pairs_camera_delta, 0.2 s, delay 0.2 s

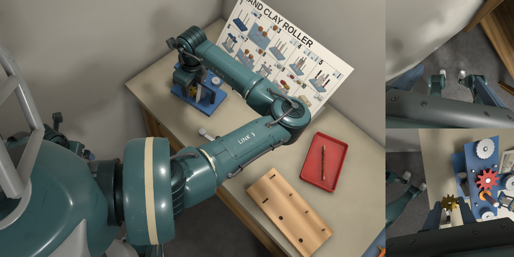R -7 -121 985, -3 45 89, 59 -72 38, 36. L -376 86 1018, -1 29 96, 99 13 -3, 110. Base. Camera 981, 3 -45 -89

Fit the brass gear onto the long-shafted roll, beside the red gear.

R: position x=+32 y=-67 z=-41 rotation rx=+0.0 ry=+0.4 rz=+0.2 grip=-4 | L: position x=+0 y=+0 z=+0 | base forward=+0 left=+0 turn_left=+0.0
